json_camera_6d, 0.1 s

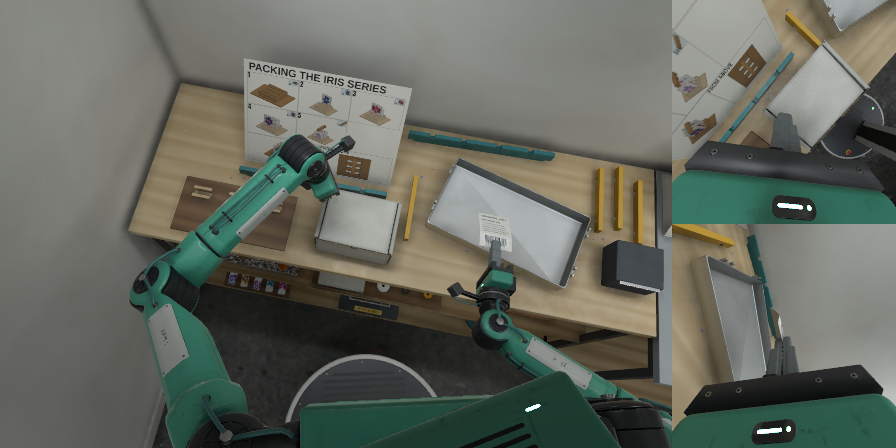R 373 54 1143, 21 -82 54, 7 -53 -84, 0. L -6 -91 1173, 30 21 93, 33 89 -31, 0. Base. Camera 1270, 2 -33 -94
{"right": {"position": [0.373, 0.054, 1.143], "rotation": [-0.976, -0.213, 0.050, 0.073, -0.533, -0.843], "gripper": 0.000}, "left": {"position": [-0.006, -0.091, 1.173], "rotation": [0.895, -0.397, -0.203, 0.327, 0.894, -0.307], "gripper": 0.000}, "base": [0.000, 0.000, 0.000]}

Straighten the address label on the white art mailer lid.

{"right": {"position": [0.322, 0.045, 1.147], "rotation": [-0.976, -0.211, 0.049, 0.073, -0.533, -0.843], "gripper": 0.000}, "left": {"position": [-0.007, -0.091, 1.173], "rotation": [0.895, -0.397, -0.204, 0.327, 0.894, -0.307], "gripper": 0.000}, "base": [0.000, 0.000, 0.000]}
